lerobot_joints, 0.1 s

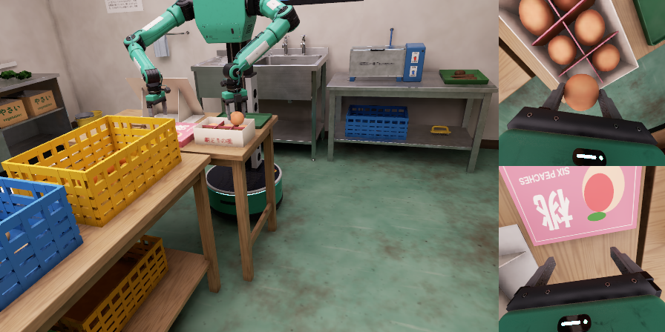R joints 62 30 -90 77 -111 72 139, 632 -182 911, 0 -1 -100, 100 1 0, 110. L joints 80 35 -113 73 90 -59 -95, 663 277 940, 0 0 -100, -71 70 0, 65. Torso joints 849. Base. Camera 2125 919 1435, -84 -34 -43, -35 94 -7
{"right_j1.pos": 62.4, "right_j2.pos": 30.3, "right_j3.pos": -89.6, "right_j4.pos": 76.6, "right_j5.pos": -111.4, "right_j6.pos": 71.7, "right_j7.pos": 139.4, "right_grip.pos": 100, "left_j1.pos": 79.5, "left_j2.pos": 35.2, "left_j3.pos": -113.5, "left_j4.pos": 73.2, "left_j5.pos": 89.8, "left_j6.pos": -59.2, "left_j7.pos": -94.6, "left_grip.pos": 59, "t1.pos": 849.1, "forward.pos": 0.0, "left.pos": 0.0, "turn_left.pos": 0.0}

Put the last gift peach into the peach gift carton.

{"right_j1.pos": 62.4, "right_j2.pos": 30.3, "right_j3.pos": -89.6, "right_j4.pos": 76.6, "right_j5.pos": -111.4, "right_j6.pos": 71.7, "right_j7.pos": 139.4, "right_grip.pos": 100, "left_j1.pos": 78.7, "left_j2.pos": 34.7, "left_j3.pos": -113.3, "left_j4.pos": 72.0, "left_j5.pos": 89.8, "left_j6.pos": -58.8, "left_j7.pos": -95.1, "left_grip.pos": 55, "t1.pos": 849.1, "forward.pos": 0.0, "left.pos": 0.0, "turn_left.pos": 0.0}
